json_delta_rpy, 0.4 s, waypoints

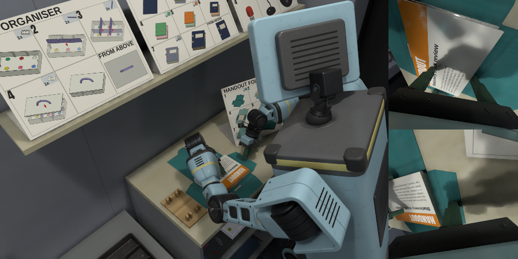R 393 -223 15, 8 34 -94, -20 -92 -35, 0. L 473 -78 32, -25 -33 -91, 96 -21 -18, 85. Base. Camera -24 754 1063, 45 -63 -63, -84 -54 -6

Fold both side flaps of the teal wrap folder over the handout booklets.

{"right": {"position": {"x": 0.2, "y": 0.0, "z": -4.8}, "rotation": {"roll": -0.1, "pitch": 0.2, "yaw": -0.1}, "grip": 0.01}, "left": {"position": {"x": 8.6, "y": -1.7, "z": 4.7}, "rotation": {"roll": 0.9, "pitch": 4.6, "yaw": 0.1}}, "base": {"forward": 0.2, "left": 0.0, "turn_left": 0.0}}
